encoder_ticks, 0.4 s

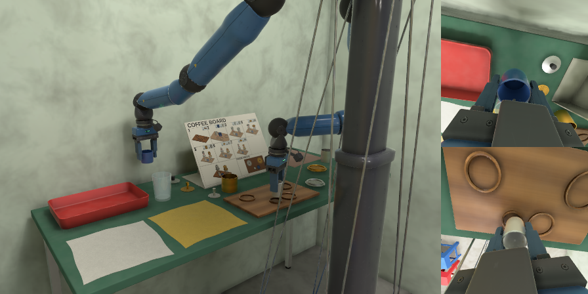R joints -58 -15 103 0 -88 39, 215 3 72, 0 0 -100, 33 -94 0, 40. L joints 9 46 32 0 -78 -10, 660 312 151, 0 0 -100, -1 -100 0, 55. Torso joints 842. Base. Camera -635 915 552, 77 -59 -26, -61 -79 -1
1384,1875,3216,2046,1052,2490,40,2156,2566,2414,2051,1164,1934,55,842,0,0,2048

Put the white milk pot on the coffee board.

1378,1880,3207,2048,1058,2497,35,2156,2566,2416,2051,1163,1934,50,842,0,0,2048
